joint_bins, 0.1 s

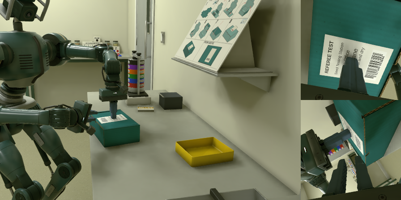R joints 51 38 -52 69 -46 74 17, 526 -117 116, -7 97 -25, -21 -26 -94, 16. L joints 89 4 -96 59 -87 84 15, 549 -4 86, 0 0 -100, -65 -76 0, 0. Torso joints 313. Base. Camera 1160 -989 464, -39 88 -26, 91 41 2

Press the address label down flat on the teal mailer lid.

136 129 130 119 130 139 129 81 129 128 129 128 129 129 128 0 128 128 128 128
